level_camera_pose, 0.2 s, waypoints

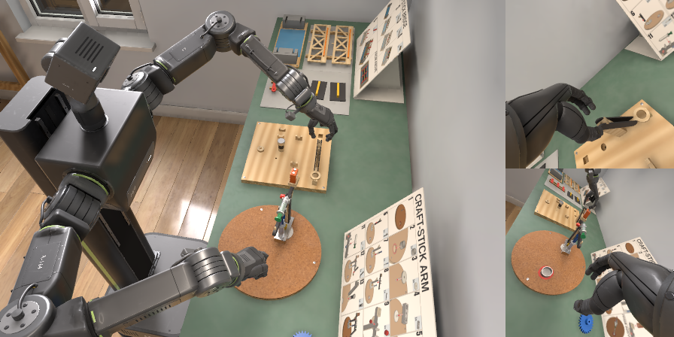R -52 817 376, 0 100 0, 71 0 70, 47, tips 13 10 104, 20 69 106, 5 69 105, -9 34 55, -18 33 50. L 167 873 846, 0 100 0, -98 0 20, 30, tips 13 -18 104, 20 -61 105, 5 -60 105, -8 -34 56, -17 -33 50. Base. Camera 1014, -4 77 64, 100 5 0
R487704344500600500571500570047t500500500i500500500m500500500r500500500l500500500 L542718462500600500402500520030t500500500i500500500m500500500r500500500l500500500 B500500500

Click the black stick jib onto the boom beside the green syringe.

L542722462500600500402500520030l500500499
